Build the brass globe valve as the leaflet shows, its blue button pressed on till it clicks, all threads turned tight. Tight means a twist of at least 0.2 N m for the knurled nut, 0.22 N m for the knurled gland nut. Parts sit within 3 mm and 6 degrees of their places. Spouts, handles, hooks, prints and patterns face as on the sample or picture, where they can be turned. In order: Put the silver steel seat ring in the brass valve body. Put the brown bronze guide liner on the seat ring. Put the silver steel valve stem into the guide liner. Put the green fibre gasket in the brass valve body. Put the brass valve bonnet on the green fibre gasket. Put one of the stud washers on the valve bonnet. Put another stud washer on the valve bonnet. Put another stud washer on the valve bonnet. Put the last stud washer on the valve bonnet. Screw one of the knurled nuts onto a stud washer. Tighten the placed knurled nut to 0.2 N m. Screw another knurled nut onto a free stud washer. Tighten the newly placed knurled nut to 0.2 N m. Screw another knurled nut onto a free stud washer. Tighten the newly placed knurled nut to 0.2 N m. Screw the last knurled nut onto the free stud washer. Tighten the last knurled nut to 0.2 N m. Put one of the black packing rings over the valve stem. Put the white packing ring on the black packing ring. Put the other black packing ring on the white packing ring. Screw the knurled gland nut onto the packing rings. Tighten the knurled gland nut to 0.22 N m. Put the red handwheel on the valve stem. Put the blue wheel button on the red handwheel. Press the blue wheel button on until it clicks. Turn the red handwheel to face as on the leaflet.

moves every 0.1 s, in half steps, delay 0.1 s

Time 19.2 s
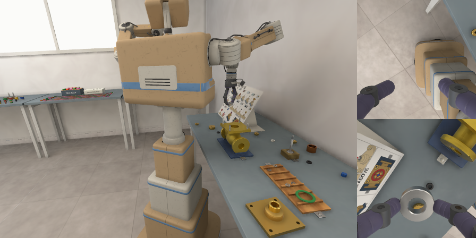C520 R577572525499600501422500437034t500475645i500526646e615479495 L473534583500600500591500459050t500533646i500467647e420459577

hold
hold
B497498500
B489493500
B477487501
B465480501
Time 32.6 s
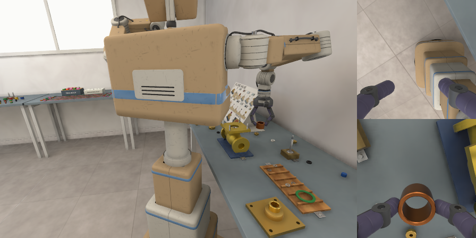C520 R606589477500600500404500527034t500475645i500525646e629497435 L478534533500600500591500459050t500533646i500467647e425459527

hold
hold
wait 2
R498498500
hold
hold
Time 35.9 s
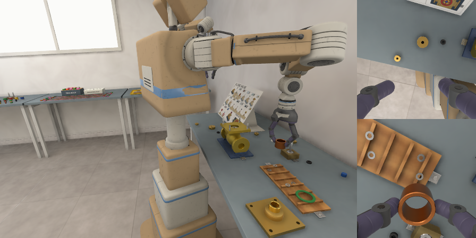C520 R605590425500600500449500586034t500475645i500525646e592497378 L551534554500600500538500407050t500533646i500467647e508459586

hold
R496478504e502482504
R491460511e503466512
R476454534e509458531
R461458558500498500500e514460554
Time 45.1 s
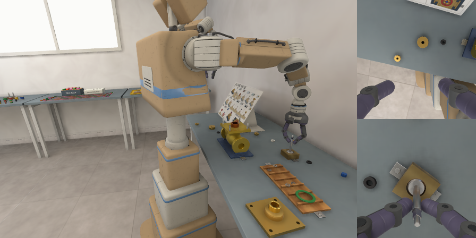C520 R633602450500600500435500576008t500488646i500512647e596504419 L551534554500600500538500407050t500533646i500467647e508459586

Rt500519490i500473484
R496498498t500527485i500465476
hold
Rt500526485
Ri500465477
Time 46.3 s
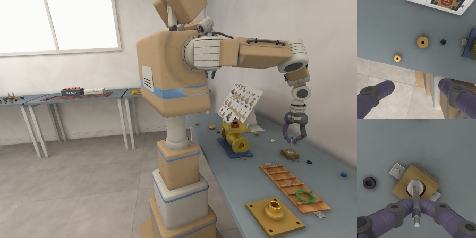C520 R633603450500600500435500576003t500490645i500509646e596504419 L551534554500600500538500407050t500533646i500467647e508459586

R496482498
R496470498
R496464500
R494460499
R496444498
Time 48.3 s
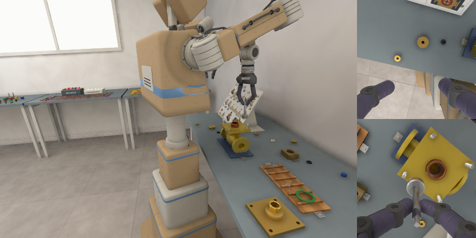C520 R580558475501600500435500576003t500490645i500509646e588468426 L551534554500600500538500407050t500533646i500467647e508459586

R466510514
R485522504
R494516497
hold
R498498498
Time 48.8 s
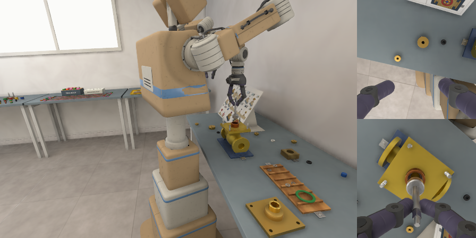C520 R572561479500600500435500576003t500490645i500509646e586469432 L551534554500600500538500408050t500533646i500467647e508459585

R498498498
hold
hold
hold
R500498496
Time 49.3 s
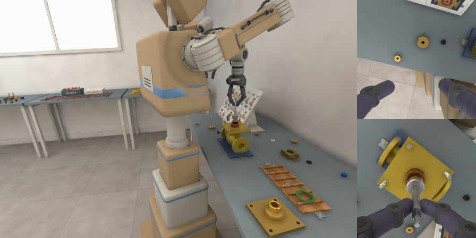C520 R572561479500600500435500576003t500490645i500509646e586469432 L551534554500600500538500407050t500533646i500467647e508459586

hold
hold
hold
R498504496500494500500
R498514496502488500500
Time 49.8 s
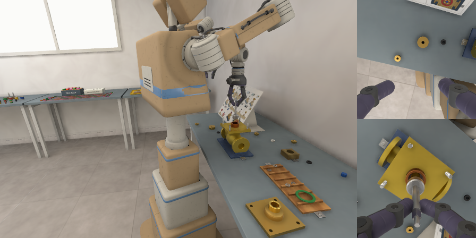C520 R572561479500600500435500576003t500490645i500509646e586469431 L551534554500600500538500407050t500533646i500467647e508459586

R498520496504484502500
R500520496504484502500
R500516496502490500500
R498514496
R498514498
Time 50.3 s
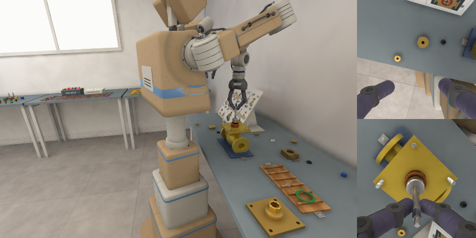C520 R572566478499600502427498568003t500490645i500509646e588472431 L551534554500600500538500407050t500533646i500467647e508459586

R498516498
R498522498
R498526498
R498522498
R498514498
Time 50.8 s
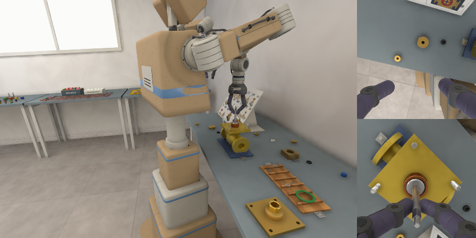C520 R572572478499600502427498568003t500490645i500509646e589477432 L551534554500600500538500407050t500533646i500467647e508459586

hold
hold
hold
R498498496t500513494i500480490
Rt500501500i500499500
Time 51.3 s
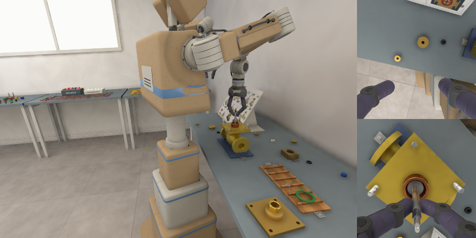C520 R572575478499600502426498568003t500490645i500509646e590478433 L551534554500600500538500407050t500533646i500467647e508459586

Rt500498500i500502500
Rt500496500i500503500
Rt500492499i500508499
Rt500492500i500508499
Rt500496500i500506500
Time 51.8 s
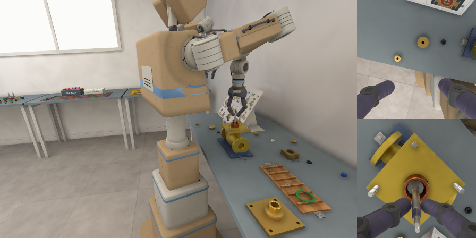C520 R572575478499600502426498568013t500485645i500514647e590478433 L551534554500600500538500408050t500533646i500467647e508459586

hold
hold
hold
R498478498
R498456496
R501430490e491450477
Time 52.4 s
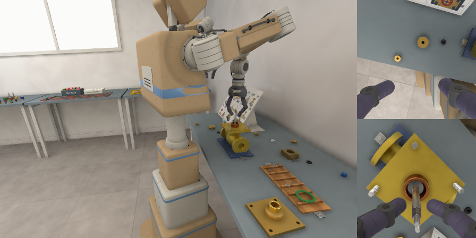C520 R572573478499600502426498568022t500480645i500519646e589477432 L551534554500600500538500407050t500533646i500467647e508459586

R502414480t500493500i500507500e488440464
R510418463500498500500t500481500i500518500e492446447
R517442441500494502500t500478500i500522500e500464432
R525478420500490500500t500484500
R531510405498486500500
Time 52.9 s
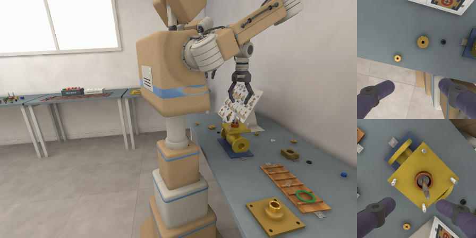C520 R575555471499600502425498566053t500464646i500534647e588464420 L551534554500600500538500407050t500533646i500467647e508459586

R531536403498484500500
R529548403498484500500
R529554405498482500500
R528554409498482498500
R528552409498484498500e497538419
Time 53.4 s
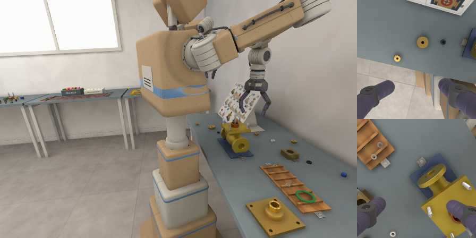C520 R583564446498600502416498555069t500457646i500542647e592472397 L551534554500600500538500408050t500533646i500467647e508459586

R529552407498484498500e491542418
R528552409498484498500e485542418
R528554411500484498500
R528552413500482498500e472556424
R526550410498482498500e468554428
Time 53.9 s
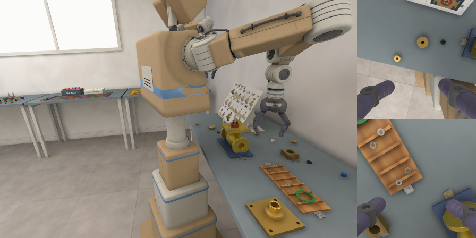C520 R591579422499600501409498542069t500457646i500542647e588483374 L551534554500600500538500407050t500533646i500467647e508459586

R528552409498482498500e463556435
R528552411498484498500e462548443
R528554409498484498500e463544450
R528550411498482498500
R528548415498482498500
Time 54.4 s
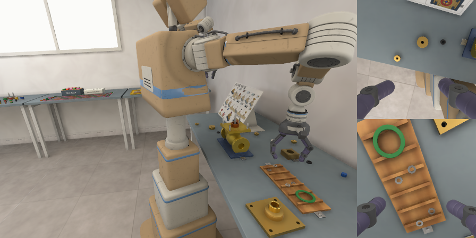C520 R599594398499600501404499527069t500457646i500542647e578497357 L551534554500600500538500408050t500533646i500467647e508459586

R524542426498486496500
R516532443500488498500
R510520465500492498500
R504508484
hold
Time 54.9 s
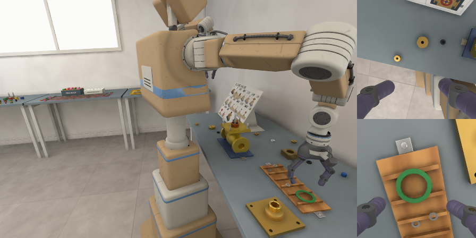C520 R605604380499600500401499516069t500457646i500542647e573501352 L551534554500600500538500408050t500533646i500467647e508459586

hold
hold
hold
R498496504
R497494506
hold
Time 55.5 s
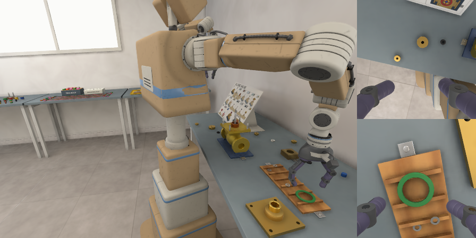C520 R605605379500600500401500515069t500457646i500542647e573501352 L551534554500600500538500407050t500533646i500467647e508459586

hold
R498500502
R498514502
R498532502
R498546500
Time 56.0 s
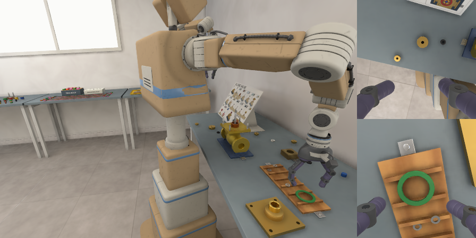C520 R606607380500600500401500515069t500457646i500542647e573502352 L551534554500600500538500407050t500533646i500467647e508459586

R498550500e518530520
R498538500e512530515
R498524502e505522509
R496508502e505512507
Re502504502
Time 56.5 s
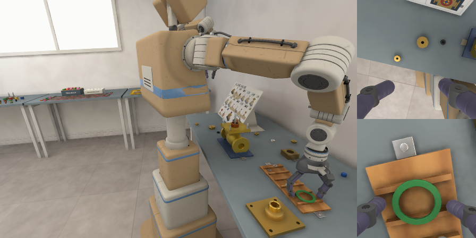C520 R606617380500600500401500515069t500457646i500542647e576508356 L551534554500600500538500407050t500533646i500467647e508459586

R498496502
R498496502500500500500t500506500i500494500
Rt500512500i500488500
Rt500512500i500488500
Rt500504500i500494500
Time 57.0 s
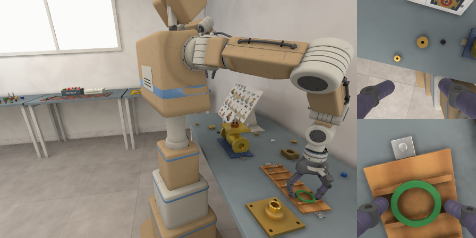C520 R606618380500600500401500515058t500462646i500537647e576508356 L551534554500600500538500408050t500533646i500467647e508459586

Rt500512497i500480495
Rt500523493i500465488
Rt500527491i500460484
Rt500529491i500459484
hold
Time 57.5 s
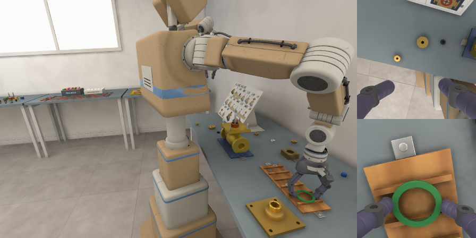C520 R606618380500600500401500515050t500467646i500534646e576508356 L551534554500600500538500407050t500533646i500467647e508459586

hold
R495480506
R492464515
R484454538
R477450562500498500500
R471446579
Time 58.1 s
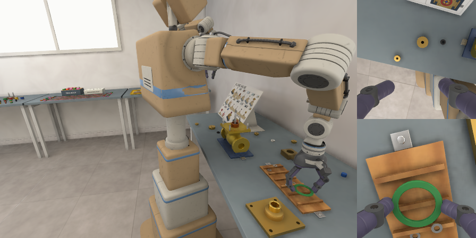C520 R604612384500600500401500515050t500467646i500534646e575506355 L551534554500600500538500408050t500533646i500467647e508459586

R468444589
R468444591500498502500
R468446589
R468446589500498502500e546480559
R468444589500498500500e547474568
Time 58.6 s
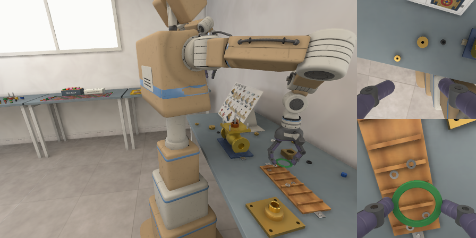C520 R597599406500600500401500514050t500467646i500534646e582503362 L551534554500600500538500408050t500533646i500467647e508459585

R466444591500498500500e546466578 Le502500498
R466446589500498502500e541458585
R466446591500498502500e537440597
R466444589e527442598
R466442591500498500500e519442597
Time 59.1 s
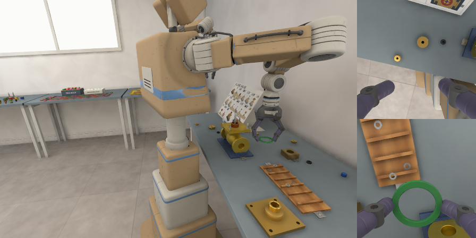C520 R589585429500600500401500512050t500467646i500534646e593492382 L551534554500600500538500408050t500533646i500467647e508460585

R466448589e507446595
R468444589502498502500e498450590
R468444589502498502500e490456587
R468444589
R466446587500498500500
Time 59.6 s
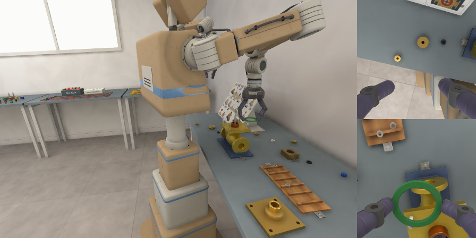C520 R581570453500600500400500510050t500467646i500534646e594478407 L551534554500600500538500407050t500533646i500467647e508459585

R468448585e473460579
R469452579502498500500e464454572
R475468566502498500500e469468557
R481488548
R491510525
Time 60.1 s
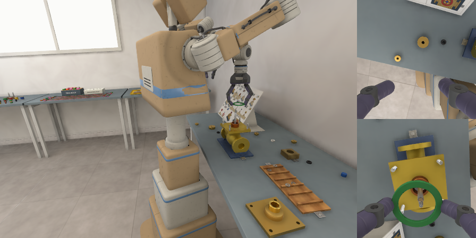C520 R573559475500600499400500508050t500467646i500534646e587467428 L551534554500600500538500407050t500533646i500467647e508459585

R495520508
R498516500
R498506498
hold
hold
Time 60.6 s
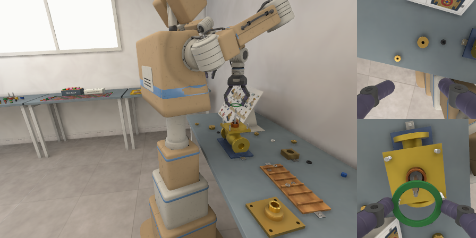C520 R572562479500600500400500508050t500467646i500534646e586469432 L551534554500600500538500407050t500533646i500467647e508459585

hold
hold
R499498494
R499498492
hold
hold
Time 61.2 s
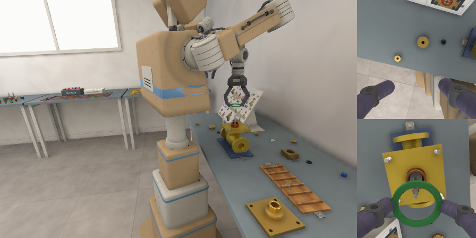C520 R572562478500600500400500508050t500467646i500534646e587470431 L551534554500600500538500408050t500533646i500467647e508459585

R500500496
R500512496
R500524498
R498538498498498500500
R498550498
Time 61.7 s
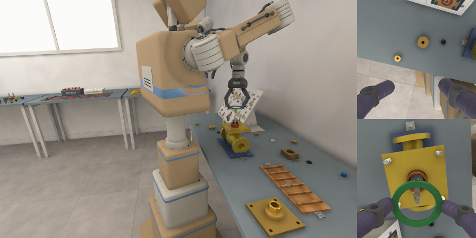C520 R572565478500600500400500508050t500467646i500534646e587472432 L551534554500600500538500407050t500533646i500467647e508459585

R498556498500500500500
R498554498
R498542498
R498526498
R498512498
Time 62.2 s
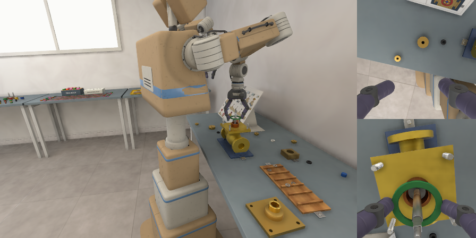C520 R572579478500600499400500508050t500467646i500534646e589481436 L551534554500600500538500407050t500533646i500467647e508459585

hold
R498498496
hold
R498500498
R498512498
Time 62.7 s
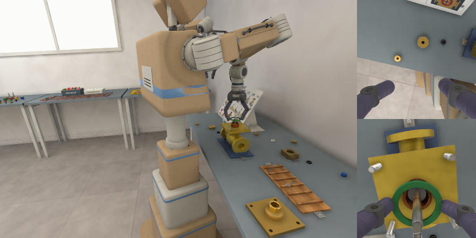C520 R572581478500600499400500508050t500467646i500534646e590483436 L551534554500600500538500407050t500533646i500467647e508459585

R498524498
R498524498
R498520498
R496518498
R498518498
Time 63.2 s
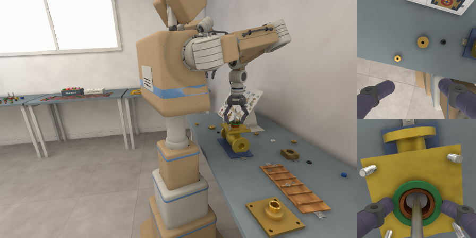C520 R572586478500600499400500508050t500467646i500534646e590487437 L551534554500600500538500407050t500533646i500467647e508459585

R498510498
R498502498
Re500494500
hold
hold
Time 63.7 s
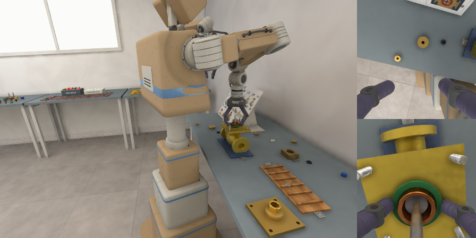C520 R572589478500600499400500508050t500467646i500534646e590489438 L551534554500600500538500407050t500533646i500467647e508459585

Rt500521494i500468490
Rt500507498i500489498
Rt500499500i500501500
Rt500497500i500503500
Rt500496500i500505500
Rt500494500i500505500
hold
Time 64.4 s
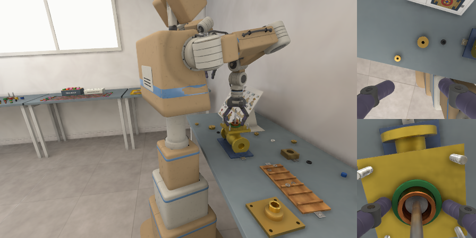C520 R572589478500600499400500508059t500462645i500538646e590488438 L551534554500600500538500407050t500533646i500467647e508459586

Ri500502500
hold
hold
R504486486t500489500i500512500 Lt500512500i500489500
R511472475t500475500i500524500 Lt500523500i500477500
R519452460500498500500t500472501i500531500 Lt500533500i500467500
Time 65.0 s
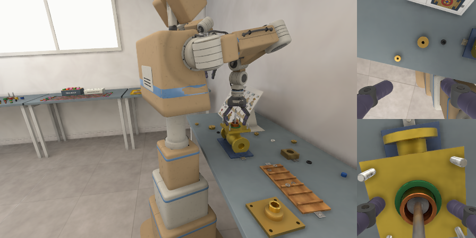C520 R573588478500600499400500508070t500456646i500543646e590487437 L551534554500600500538500407054t500536646i500465647e508459586

R526438449 Lt500529500i500472500
R531428441 Li500480499
R531426437500498500500t500494499 Lt500507499
R531422435t500496499 Lt500503499
R531424437500498500500t500499499e489448418 Lt500501500
